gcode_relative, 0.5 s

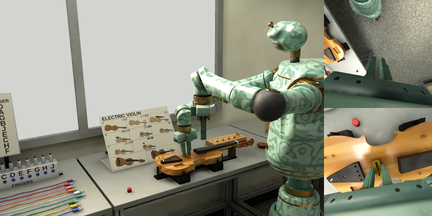R 528 -70 90, -5 -2 -100, -77 -64 5, 19. L 420 300 314, -1 0 -100, -7 100 0, 13. Base. Camera 348 1404 684, 19 -95 -23, -98 -19 -3

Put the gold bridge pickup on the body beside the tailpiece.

T1 G91 G1 X-1.7 Y-0.5 Z-9.1 A0.7 B-2.4 C0.0 S0.2
